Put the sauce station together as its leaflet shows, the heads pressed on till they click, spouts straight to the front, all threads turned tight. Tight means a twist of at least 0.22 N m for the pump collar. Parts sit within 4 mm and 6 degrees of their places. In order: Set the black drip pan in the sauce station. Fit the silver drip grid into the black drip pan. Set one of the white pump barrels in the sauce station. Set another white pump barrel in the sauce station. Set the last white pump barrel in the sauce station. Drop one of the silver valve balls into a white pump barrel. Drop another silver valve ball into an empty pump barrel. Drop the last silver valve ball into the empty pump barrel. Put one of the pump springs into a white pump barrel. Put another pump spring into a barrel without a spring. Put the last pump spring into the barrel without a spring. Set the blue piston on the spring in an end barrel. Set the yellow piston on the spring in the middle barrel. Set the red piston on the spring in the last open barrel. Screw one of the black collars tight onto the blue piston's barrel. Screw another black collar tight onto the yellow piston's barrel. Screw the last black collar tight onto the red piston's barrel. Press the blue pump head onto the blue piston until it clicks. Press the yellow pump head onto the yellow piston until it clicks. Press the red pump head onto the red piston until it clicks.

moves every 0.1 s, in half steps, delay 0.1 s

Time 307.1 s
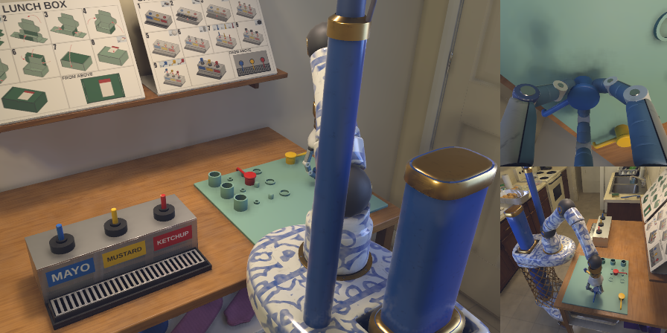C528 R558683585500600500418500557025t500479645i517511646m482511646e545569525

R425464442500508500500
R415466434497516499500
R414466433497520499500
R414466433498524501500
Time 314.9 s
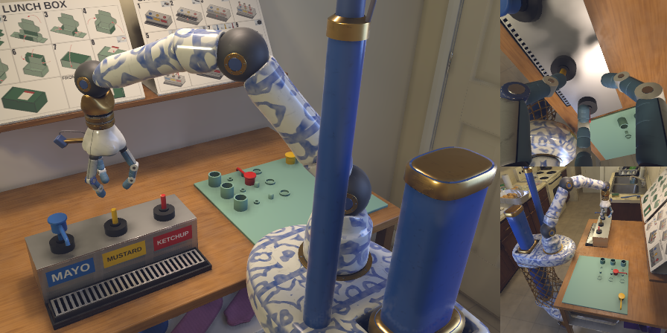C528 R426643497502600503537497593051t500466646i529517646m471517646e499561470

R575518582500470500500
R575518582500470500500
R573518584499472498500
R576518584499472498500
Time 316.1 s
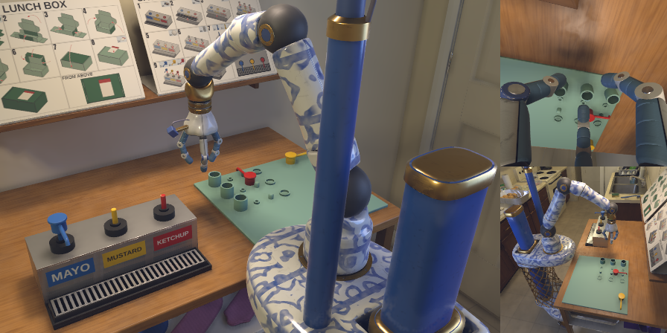C528 R474656549500600502475498597051t500466646i529517646m471517646e518554491

R574520585502470499500e509516542
R573518584500470500500
R575518582500472500500
R575518582502472499500
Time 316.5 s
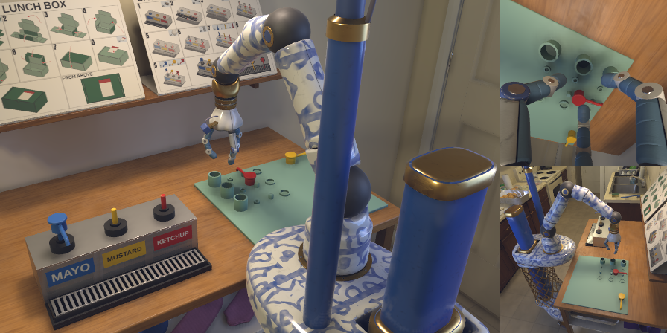C528 R490660567500600501455499589051t500466646i529517646m471517646e521557500

R576518584502472499500
R573518584502472499500
R573520584500472500500
R575520582500470500500
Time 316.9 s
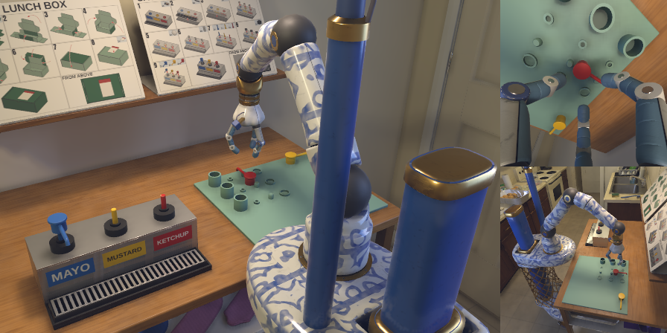C528 R505664584500600501437499578051t500466646i529517646m471517646e525563512

R576520584502470499500
R575518582502474499500
R573518584502478499500
R573520584503480501500
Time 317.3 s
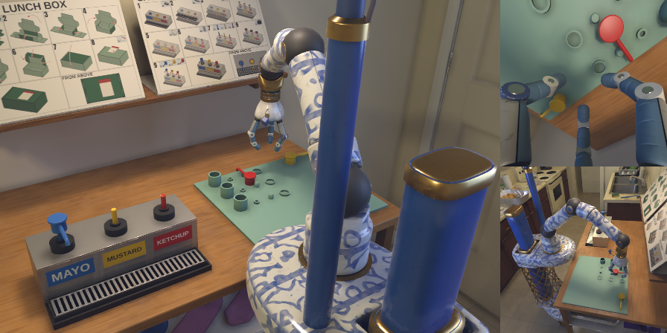C528 R522668602500600500423500564051t500466646i529517646m471517646e532572525

R572520582503486501500
R565522572502492499500
R553526558502496499500
R533526538
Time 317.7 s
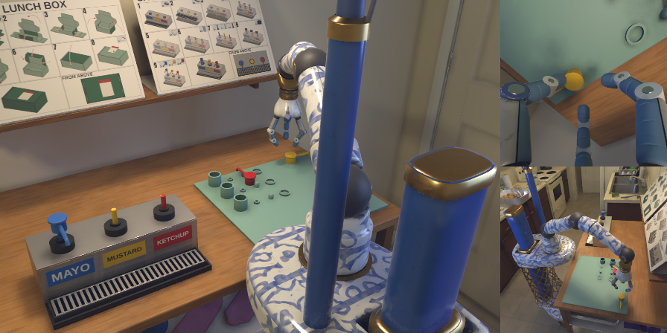C528 R536672618500600500417500556051t500466646i529517646m471517646e540587538

R515522519
R504512507
hold
hold
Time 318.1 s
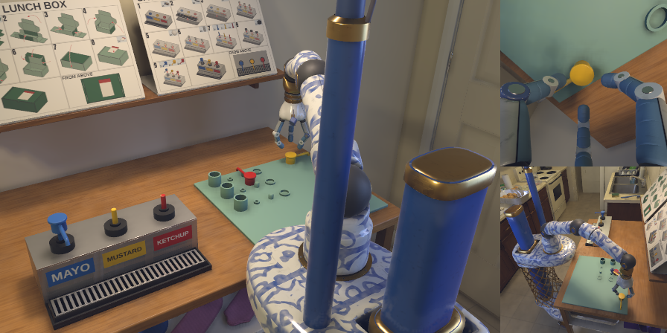C528 R539676622500600501417500556051t500466646i529517646m471517646e542595542

hold
R499506498
R501516497
R502528496498500501500
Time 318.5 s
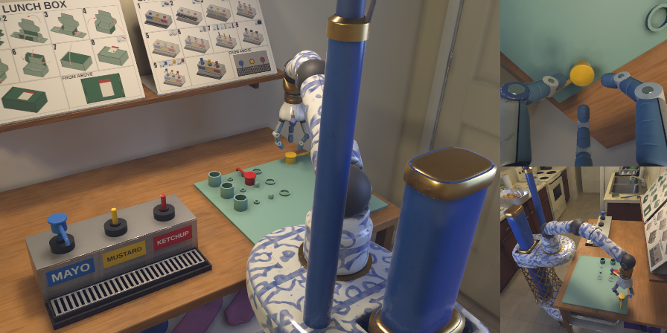C528 R539677621501600501417500556051t500466646i529517646m471517646e542595542

R504536495
R502540496
R501538497
R499530498
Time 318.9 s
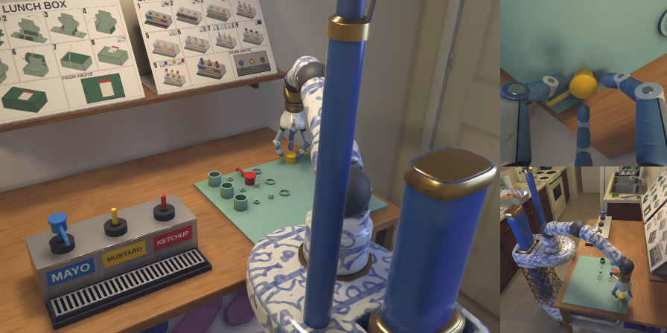C528 R540685621500600500417500556051t500466646i529517646m471517646e543597542

R500520500
hold
hold
hold
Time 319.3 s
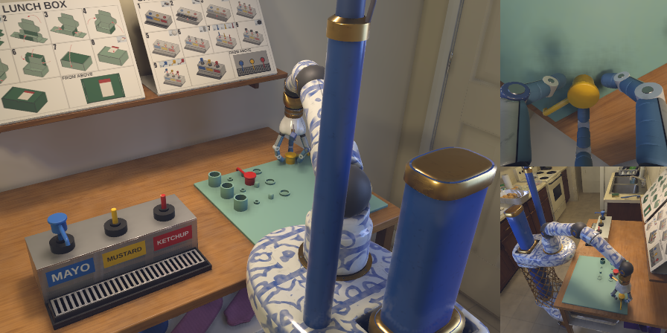C528 R540688620500600500417500556051t500466646i529517646m471517646e543599543

Rt500502500i498499500m502499500
R500500500t500504500i496498500m504498500
Rt500504500
Rt500504500i496498500m504498500
Rt500504500i496497500m504498500
Rt500504500m504498500
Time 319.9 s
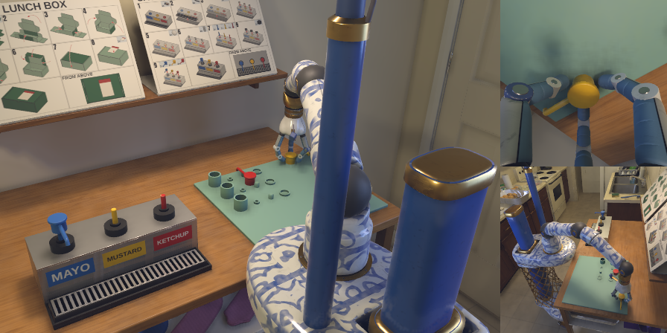C528 R540688620500600500417500556042t500471646i525515646m475514646e543599543

Rt500504500i496497500m504498500
Rt500504500i496498500m504498500
Rt500504500i496498500m504498500
Rt500504500i496498500m504497500
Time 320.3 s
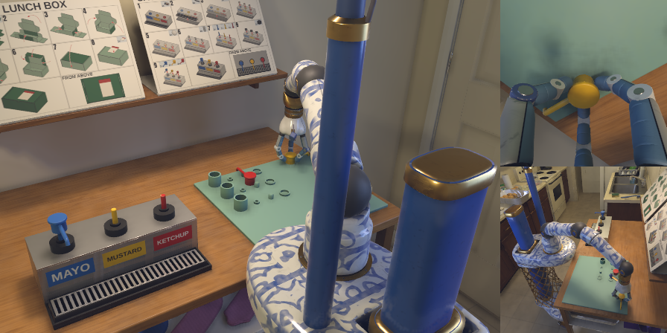C528 R540688620500600500417500556032t500476646i521512646m480512646e543599543

Rt500504498i494496497m506496497
Rt500515493i480488489m519488489
Rt500525486i469482478m531482478
Rt500527485i466481475m533481475
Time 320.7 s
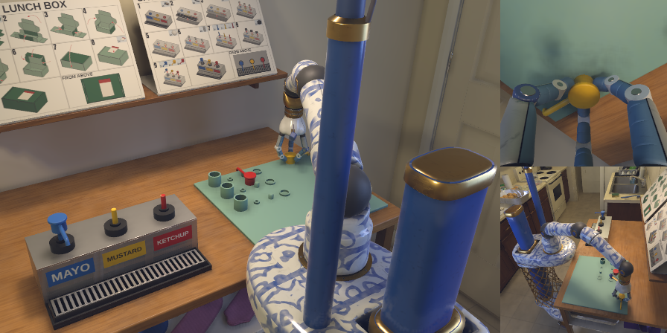C528 R540688620500600500417500556027t500478646i519511646m482511646e543599543

R500498500i467481475
R500488500
R498476497
R488458486
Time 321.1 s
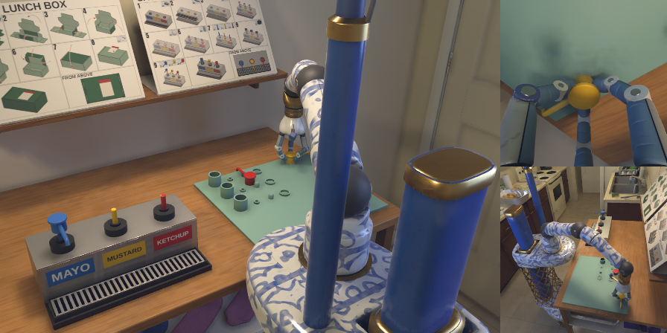C528 R540688621500600500417500556025t500480645i518511646m483511646e543599543

R477446472500502500500
R458448449498508501500
R444456427498512501500
R434464416500520500500
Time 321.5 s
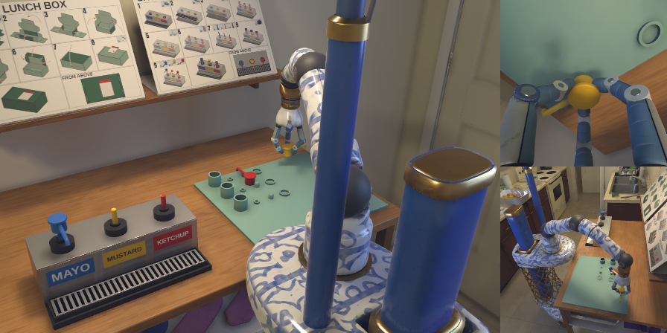C528 R535678615500600501419499558025t500480645i518511646m483511646e540588538

R430470414499526498500
R430474414497530499500
R432476413497532499500
R432474413498532501500
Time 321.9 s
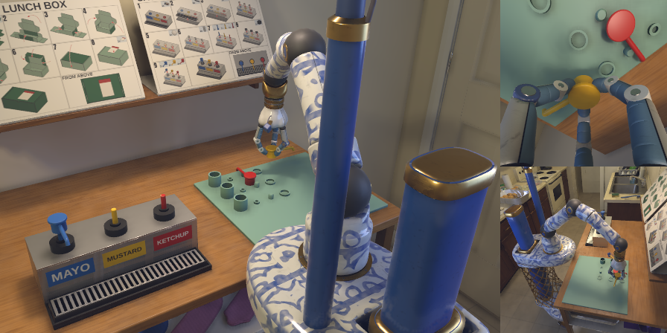C528 R521672597500600501430499571025t500480645i518511646m483511646e532572525

R432474413498534501500
R431474416497534499500
R431474416497534499500
R433476415497532499500
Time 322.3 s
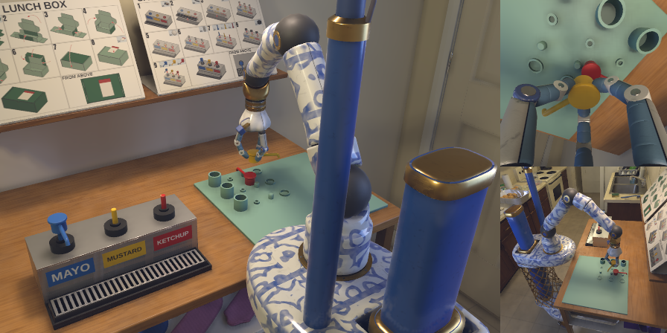C528 R506666579500600501449499586025t500480645i518511646m483511646e526562511

R432476413498532501500
R432474413498532501500
R431474416498534501500
R431476416497534499500
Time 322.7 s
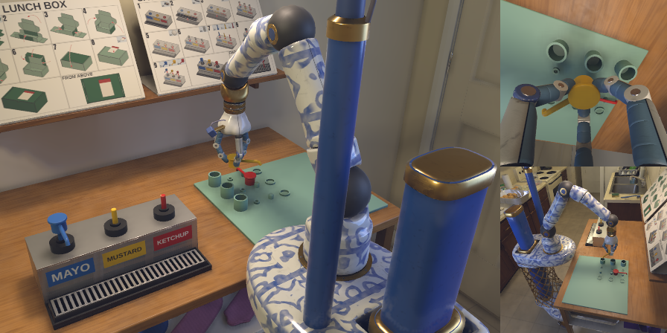C528 R492661561500600501471499596025t500480645i518511646m483511646e523555498

R433476415497532499500
R433474415498532501500
R433474415500534500500e489488452
R431474416500534500500e487492456
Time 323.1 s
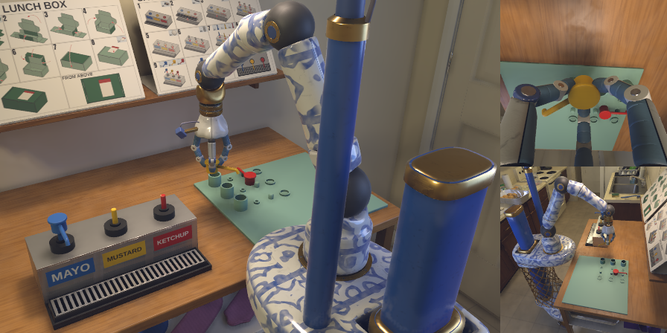C528 R477656543500600500495500600025t500480645i518511646m483511646e521552488

R431476416498532501500
R433476415498532501500
R433474415498534501500
R432474413498534501500
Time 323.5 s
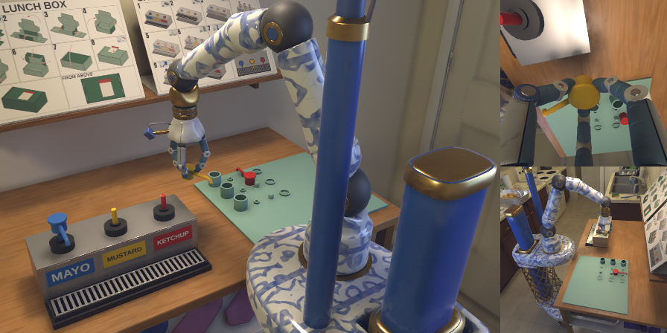C528 R463651525500600501519499598025t500480645i518511646m483511646e519551479

R431474416498534501500
R431476416499532498500
R431476416499530498500
R433476415498524501500
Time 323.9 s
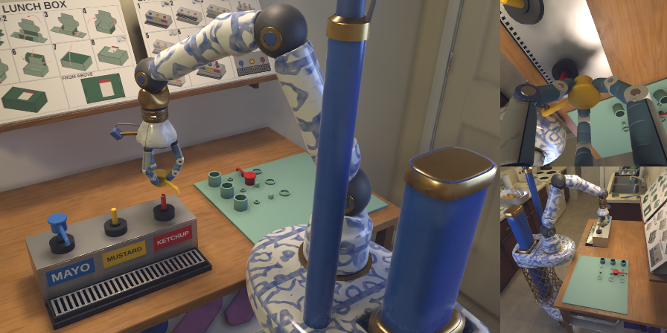C528 R448645507500600501542499591025t500480645i518511646m483511646e515551473

R435478418499518503500
R442486428498512501500
R453494440
R470504462500502500500
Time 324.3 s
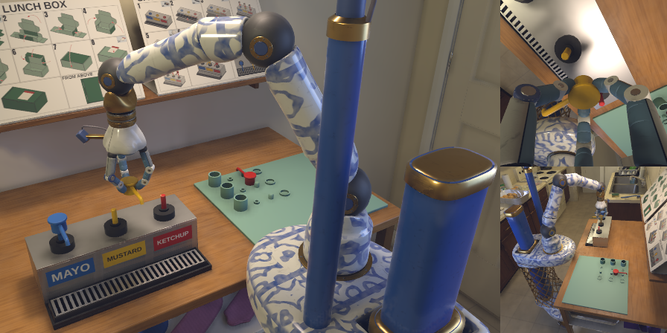C528 R434641490500600500555500584025t500480645i518511646m483511646e509554468

R486512483
R496510493
hold
hold
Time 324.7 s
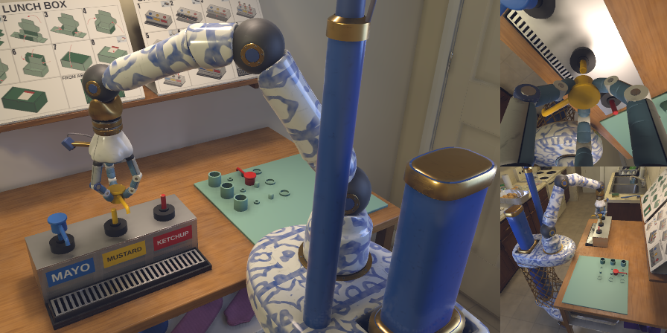C528 R430642485500600501555499583025t500480645i518511646m483511646e506556466

R501500502
hold
hold
R493506500502498499500
R488512501503496498500
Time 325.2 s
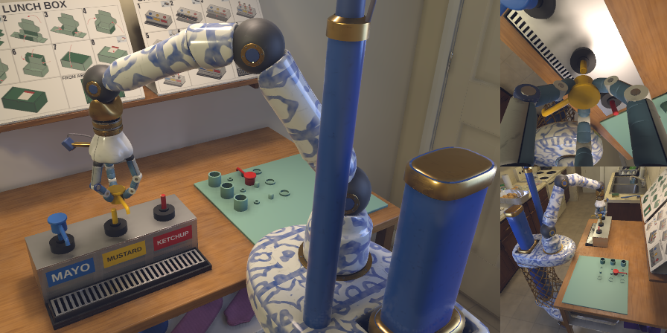C528 R430643485500600501555500583025t500480645i518511646m483511646e506556466

R486520500505496497500
R488524501
R493524500
R497520499502500499500
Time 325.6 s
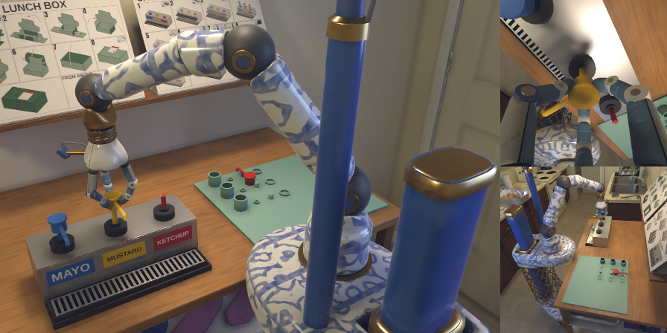C528 R427647485502600503553496584025t500480645i518511646m483511646e502558466

R500518500
R500516500
hold
Rt500525486i469480476m533481475
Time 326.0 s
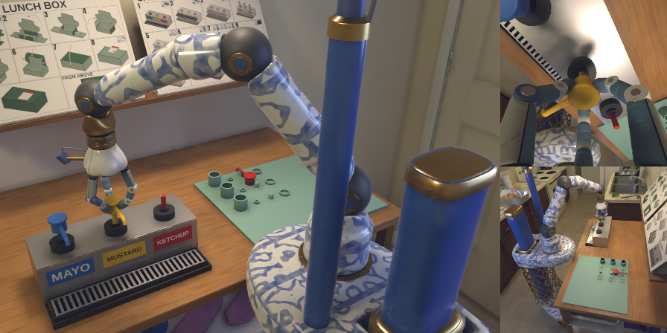C528 R427650485502600504553496584025t500480645i518511645m483511645e500560466

hold
hold
R501518502
R501528502
R501526502i468482476m531481476
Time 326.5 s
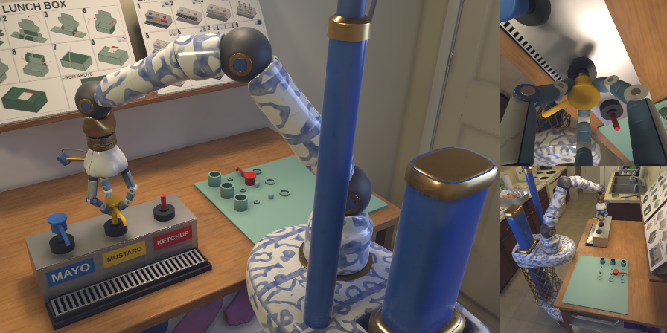C528 R427650485502600504554496584024t500480645i518510645m483511645e500560466

R500524500
hold
hold
R501528502t500529482i464479472m535479472
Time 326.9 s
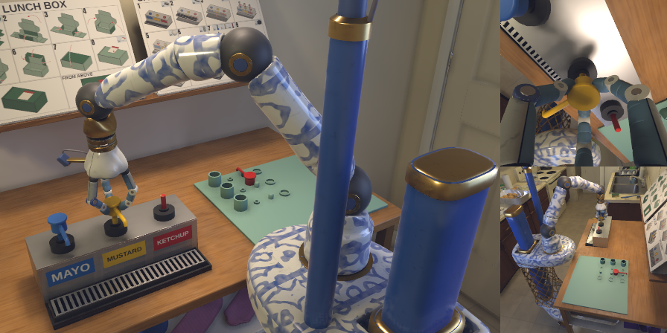C528 R427651485502600504553496584024t500480645i518510644m483511644e500560466

R499534503t500532479i461478467m538477467
R499530503t500533479i461478466m538477466
hold
hold
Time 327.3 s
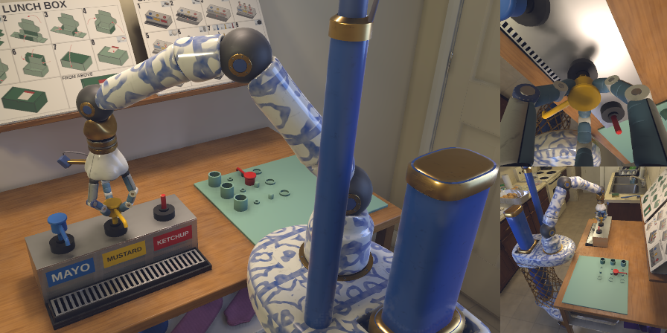C528 R427652485501600504553496584024t500480644i518511644m484511644e499560466

R500514500t500517492i477486487m522486487
R500502500t500499500i499500500m501500500
R498500501i500500501m500500501
Rt500499500i501500500m500501500
Rt500499500i501500500m500500499
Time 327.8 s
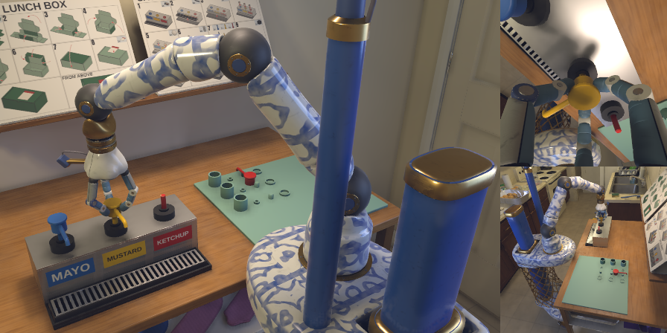C528 R427652485502600504553496584028t500478645i520511645m482512645e500560466

R500500500t500498499i501501499m499501499
R500490500t500490500i508505500m491504500
R500478500t500489502i509506501m488505502
R501456502t500493502i507504501m491504502
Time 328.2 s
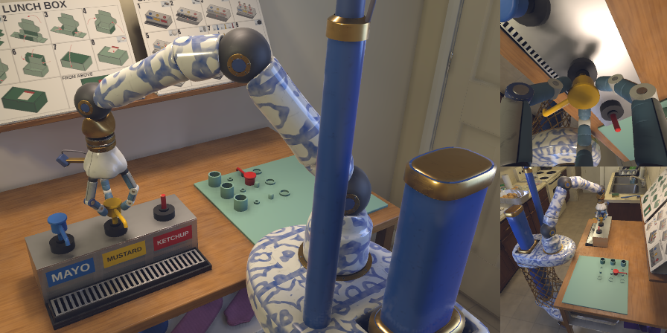C528 R427650485502600504553495584040t500471645i524514645m477515645e500560466

R506440506500498500500t500497501m496501501
R517442522500494500500
R531456539500488500500
R547480563500470500500
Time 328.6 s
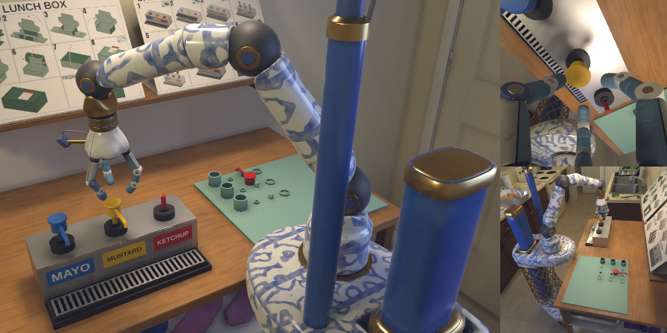C528 R429639488502600504551496586051t500466646i529517646m471517646e504557466

R560500578500452500500
R567516585500434500500
R567524585500424500500
R566530584499420498500
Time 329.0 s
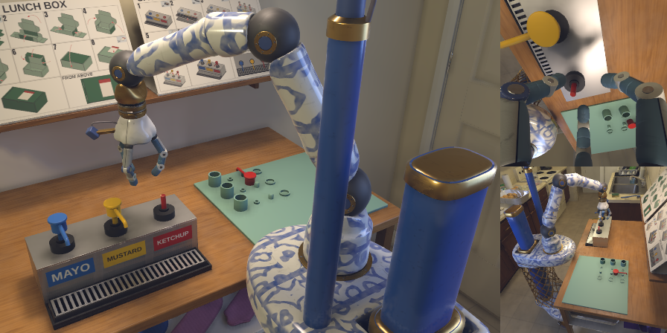C528 R442640504500600504515496599051t500466646i529517646m471517646e512552472

R564532585499418498500
R564534585500418500500
R564534585500418500500
R565532582499418498500
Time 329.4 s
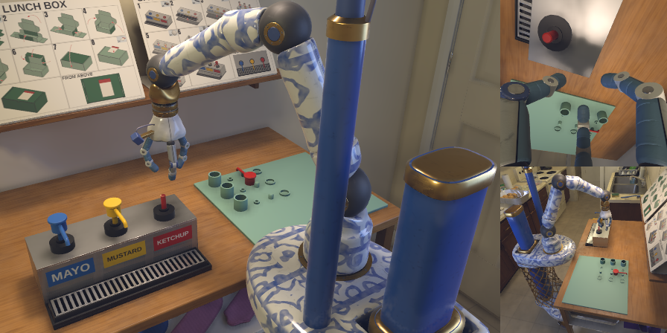C528 R455647522498600503457497590051t500466646i529517646m471517646e518551479

R565532582501418497500
R564532585502418499500
R564534585502418499500
R564534585502418499500
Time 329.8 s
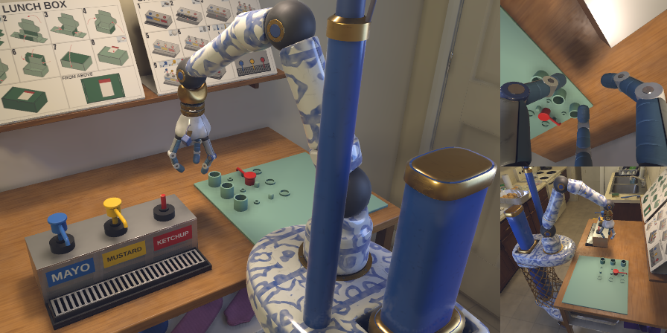C528 R469654540498600501414498551051t500466646i529517646m471517646e521552488

R563532583502418499500
R563532583502418499500
R566532584502418499500e512522554
R566532584502418499500
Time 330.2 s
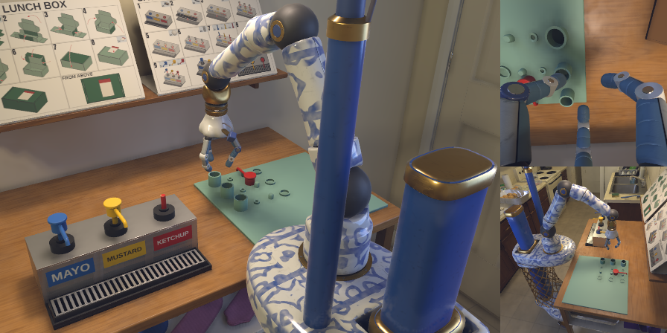C528 R483661557498600500400498493051t500466646i529517646m471517646e524555499

R564532585502420499500
R564534585502428499500
R562534581502442499500
R555534571503464501500
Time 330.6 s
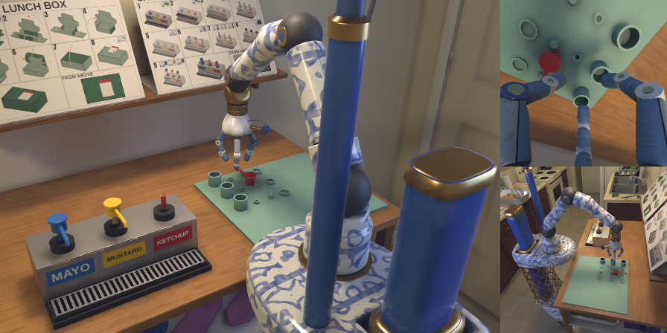C528 R497668575499600499418499443051t500466646i529517646m471517646e529561512

R545534556503482501500
R526530535
R511522517
R503512505502500499500
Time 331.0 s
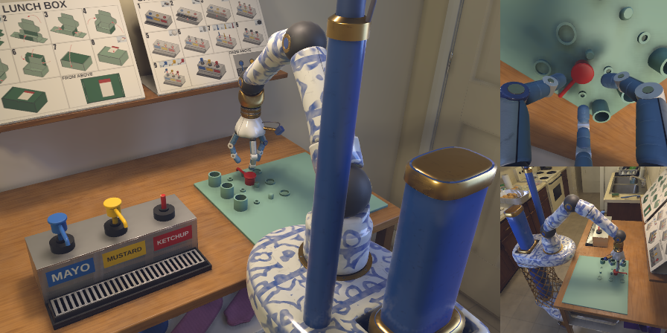C528 R505675585499600499426499433051t500466646i529517646m471517646e532568521

hold
hold
hold
R499508498
R499516498500498500500
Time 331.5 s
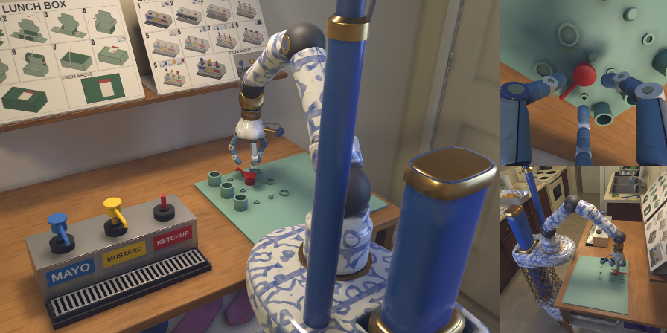C528 R505676585500600500426500433051t500466646i529517646m471517646e532569522

R501528497
R501538497500496500500
R501542497
R499538498
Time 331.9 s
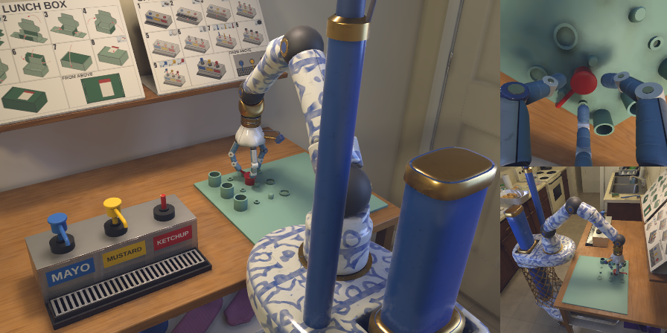C528 R505683585500600500428500431051t500466646i529517646m471517646e532571524

R501530497
R500520500
R500510500
hold
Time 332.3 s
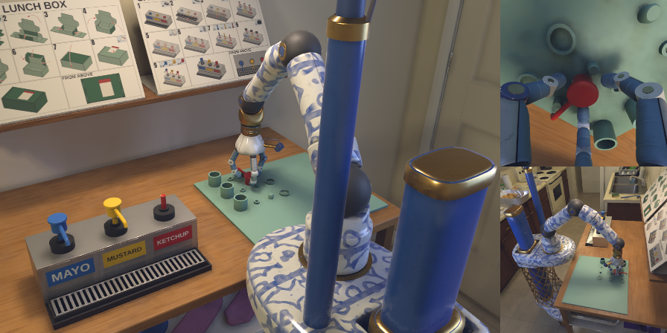C528 R505688585500600500428500431051t500466646i529517646m471517646e531574527

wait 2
Rt500504500i497498500m504498500
hold
Rt500504500m504498500
Rt500504500i497498500m504498500
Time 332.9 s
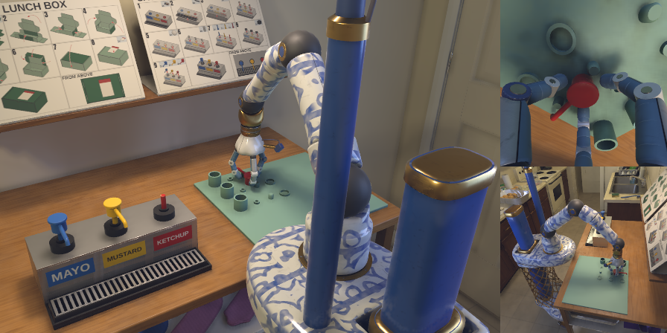C528 R505688585500600500428500431046t500469646i527516646m473515646e531574527

Rt500504500m504498500
Rt500504500i497498500m504498500
Rt500504500i497498500m504498500
Rt500504500m504498500
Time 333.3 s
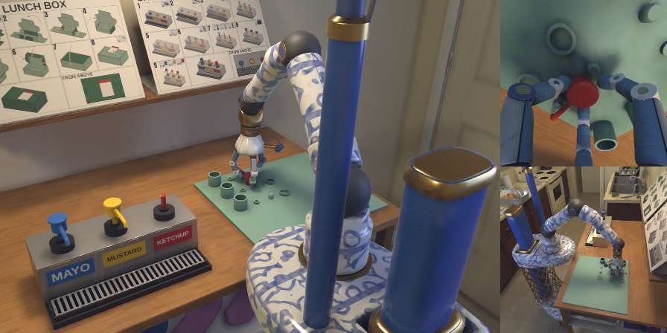C528 R505688585500600500428500431037t500474646i524514646m478513646e531574527

Rt500504500i497498500m504498500
Rt500504500i497498500m504498500
Rt500499501i497498501m499500500
Rt500505498i494497498m507495497
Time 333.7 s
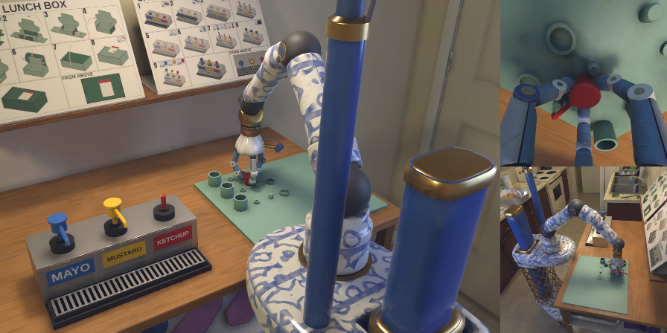C528 R505688585500600500428500431030t500478646i521512646m481512647e531574527

Rt500516492i481489489m521487488
Rt500521489i476486485m527485483
R500494500m525486484
R500484500
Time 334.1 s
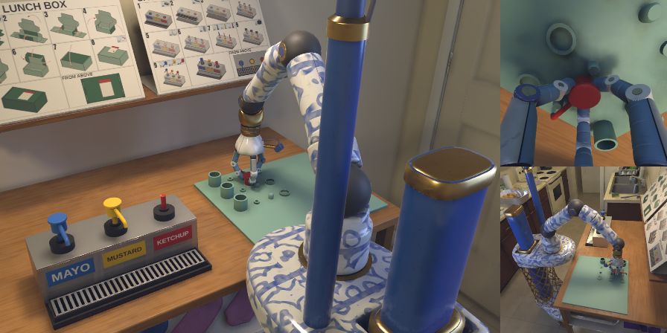C528 R505688585500600500428500431026t500480645i519511645m482510646e531574527

R498470497t500518491
R495456489i477488486m524485484
R484448472500510500500
R470450445499530498500
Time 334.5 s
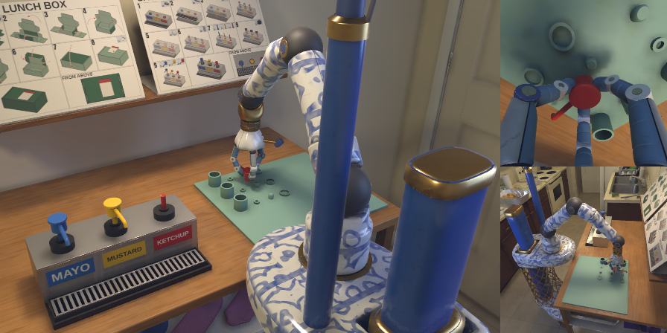C528 R504683584499600500428500431025t500480645i519511645m483510646e531571524

R457454425499556498500
R453458419499580498500t500521489i474486484m528484481
R455460419498594501500t500524487i471484481m531482478
R455462419498600501500t500526485i468482477m533481474
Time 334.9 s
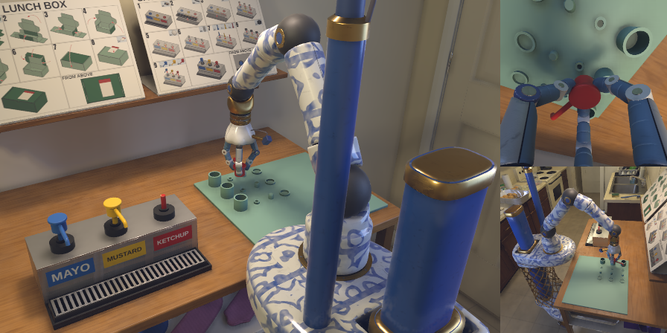C528 R496673570500600501407500462025t500480645i519511645m482510646e527562512

R455462419497602499500
R454462420497604499500
R455462422497604499500
R455462422497602499500
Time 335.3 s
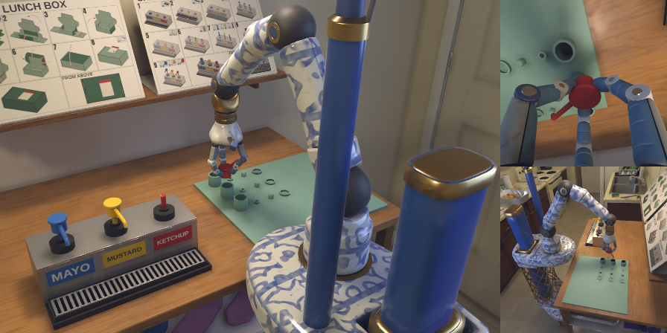C528 R487665553500600501406500534025t500481645i519511645m483510646e523555497

R455462422499602498500
R455462422500602500500
R456462421498602501500
R456462421498602501500
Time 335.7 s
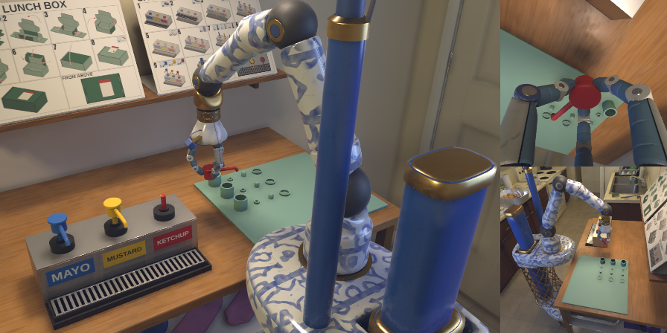C528 R477657537500600501454500589025t500481645i519511645m483510646e522550485

R454462420497602499500
R454462420499602498500
R454462420500600500500
R455460419498594501500
